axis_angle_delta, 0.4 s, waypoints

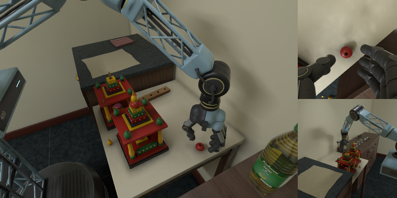R 806 -275 826, 0 -1 -100, 71 -71 1, 53, tips 0 -39 176, 30 37 178, 0 38 178, -30 37 178. Base. Camera 504 -579 1364, 24 74 -63, 93 -36 -7

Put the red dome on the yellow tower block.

position: -0.1 0.2 -4.5; gripper: 5.4; thumb: 0.0 0.0 0.0; index: 0.0 0.0 0.0; middle: 0.0 0.0 0.0; ring: 0.0 0.0 0.0
base: 0.0 0.0 0.0
